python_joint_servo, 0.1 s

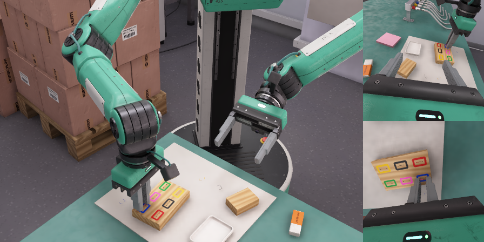R joints 59 33 -48 63 -124 98 -30, 732 -352 37, 0 0 -100, 75 -66 0, 12. L joints 91 11 -121 94 -9 -38 -64, 672 -135 107, 69 -64 -34, -68 -74 0, 88. Torso joints 618. Camera 1404 -353 751, -79 10 -60, 13 99 0
right.servo_j([1.034, 0.568, -0.839, 1.101, -2.162, 1.704, -0.521])
right.gripper.move(0.012)
left.servo_j([1.589, 0.194, -2.120, 1.645, -0.163, -0.667, -1.114])
left.gripper.move(0.088)
torso.move(0.618)

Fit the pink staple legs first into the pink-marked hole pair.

right.servo_j([1.037, 0.571, -0.837, 1.114, -2.159, 1.714, -0.513])
right.gripper.move(0.010)
